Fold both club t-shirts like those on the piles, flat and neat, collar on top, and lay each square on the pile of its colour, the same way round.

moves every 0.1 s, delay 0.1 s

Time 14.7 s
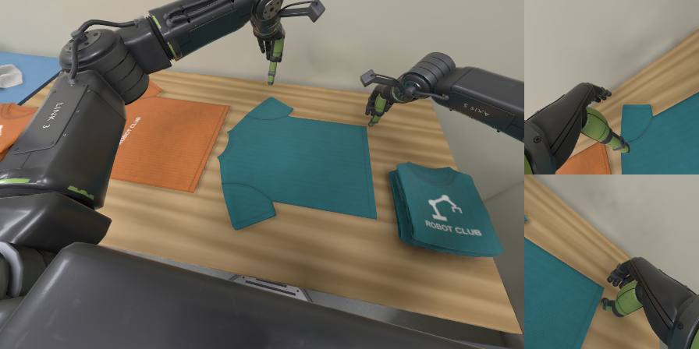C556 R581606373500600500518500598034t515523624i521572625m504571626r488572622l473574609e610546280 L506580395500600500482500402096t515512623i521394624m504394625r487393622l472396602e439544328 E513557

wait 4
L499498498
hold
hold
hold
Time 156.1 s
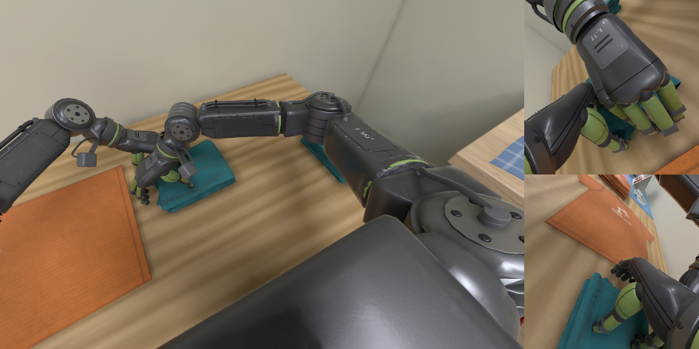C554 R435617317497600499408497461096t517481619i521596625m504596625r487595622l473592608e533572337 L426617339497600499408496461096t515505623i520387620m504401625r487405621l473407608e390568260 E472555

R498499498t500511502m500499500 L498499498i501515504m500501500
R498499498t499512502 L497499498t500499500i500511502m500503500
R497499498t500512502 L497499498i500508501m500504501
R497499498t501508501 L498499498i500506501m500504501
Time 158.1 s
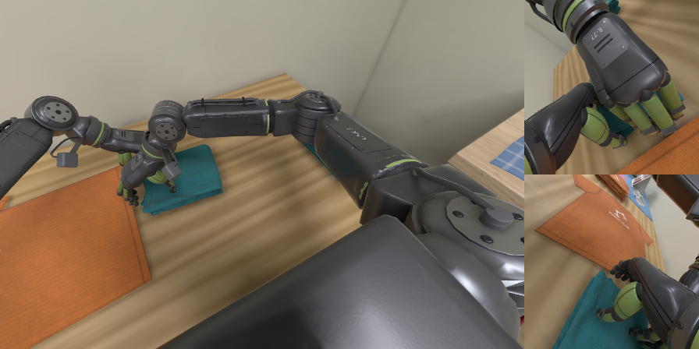C554 R430614314497600499408497461077t516503624i521594626m504594625r487595622l473594607e527570336 L421613336497600498408497461080t515501624i522406625m504406625r487405621l472404607e388567257 E472555

R501477499501500499500 L501477499501500499500
R501477500501500499500e497483503 L501477499
R500478500 L501479500500500499500
R500483500500500499500 L501483500
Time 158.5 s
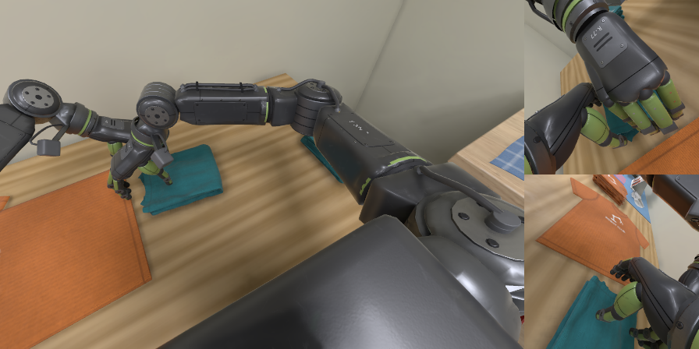C554 R430604314499600500408499461080t515500625i521594626m504594625r487595622l473594607e526565337 L421604336499600499408499461080t515501624i521405625m504405625r487405621l472404607e387563257 E472555

R501489499500500499500 L501489500500500499500e500493502
R501494499 L501494499
L500497499
hold
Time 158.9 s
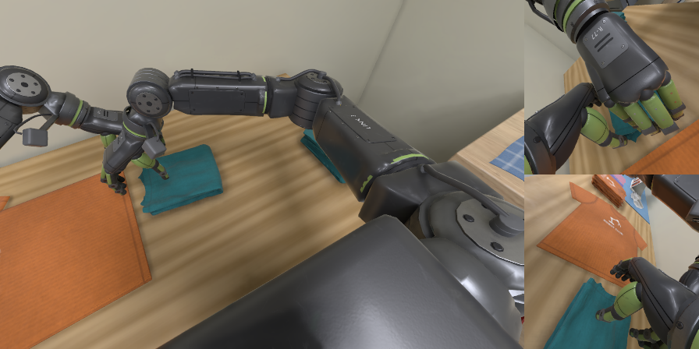C554 R430600314500600500408500461080t515499625i521594626m504594625r487595622l473594607e525561338 L421599336500600500408500461080t515501624i521405625m504405625r487405621l472404607e386561257 E472555

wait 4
L502499500
hold
hold
L501499499
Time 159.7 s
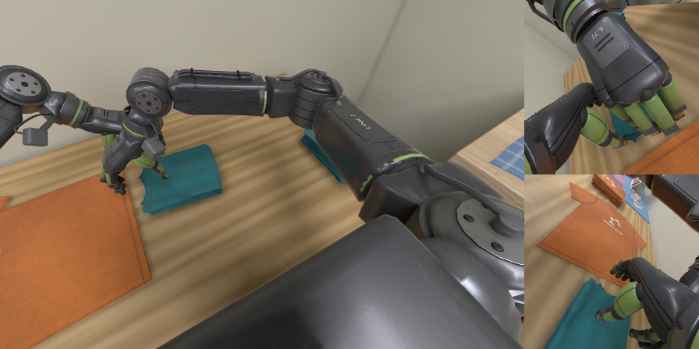C554 R430600314500600500408500461080t515499625i521594626m504594625r487595622l473594607e525561338 L421599336500600500408500461080t515501624i521405625m504405625r487405621l472404607e387561258 E472555

hold
R502498499t500510500i500489500m500488500r500489500l500488502 Lt500488500i500513500m500512500r500513500l500510502
R503497499500501500500 L502499500l500511502
R506495500t500510500i500489500m500488500r500489500l500489501 L503499500t500488500i500513500m500512500r500513500l500511502
R510493499500502500500t500509500i500490500m500495500r500490500l500496500 L504498500t500490500l500506500
R514491499500504500500t500509500i500495500m500495500r500495500l500497500 L505497501t500497500i500505500m500505500r500505500l500506500
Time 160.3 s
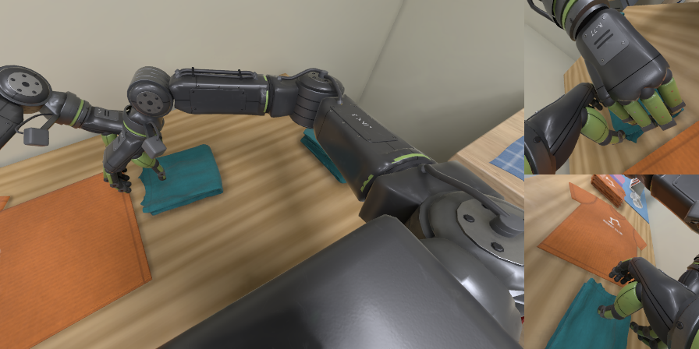C554 R431599314500600500408500461059t515509625i521584626m504583625r487584622l473582609e526561338 L421599337500600500408500461057t515489624i521418625m504417625r487418621l472415609e387561258 E472555

R517488499500505500500t500502500i500495500m500495500r500495500 L507497502t500498500i500504500m500505500r500504500
R521485498500505500500t500503500 L508497502t500501500i500501500m500501500
R525483499500506500500t500502499i500496499m500499500 L510497502t500491499i500504500m500502500
R529481500500508500500t500511498i500494499m500498499 L511497503t500497500i500501500
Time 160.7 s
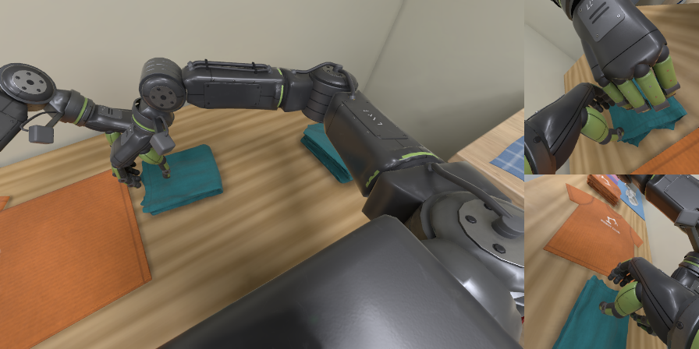C554 R438594314500600500405500468047t515515625i521577626m504577625r487577622l473579609e533559340 L423598337500600499408500461048t515485625i521423625m504422625r487423621l472421609e387560259 E472555

R531479502500509500500t500501500i500501500m499500500 L512498503500501501500t500491499i500505500m500504500
R531479505500509500500i500502500m500500501 L513498503t500502500i500499500m500501500
R531478509500509500500m500501501 L515499502500500501500
R530479511500510501500i500501500 L516499502500500502500
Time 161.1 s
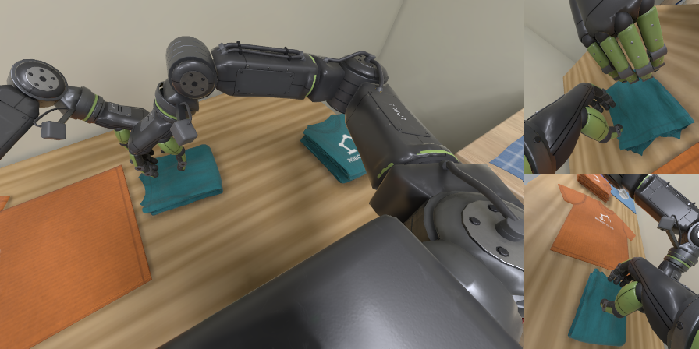C554 R450586315500600500402500480042t515519624i521575625m504576625r487577622l473579609e545555341 L428598339499600499408499462038t515478624i521426625m504425625r487423621l472421609e389560261 E472555

R530480513500511502500 L516499501
R529480515501510502500e534488496 L517499501499501501500
R529479515501510502500 L517500500499501502500
R529480515500510503500 L517500500
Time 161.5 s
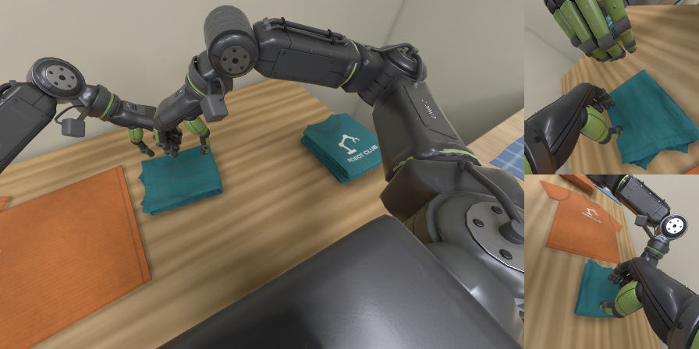C554 R463578322497600501400497495044t515517625i521576625m504577626r487577622l473579609e560550340 L435598340497600498407497462043t515482624i521424625m504424625r487423621l472421609e392560264 E472555

R530480515500511503500 L517500500500500501500
R529480516501511502500 L516500499500500501500
R529481517501510502500 L516500499500500502500
R529481517501510502500 L516501499499500502500
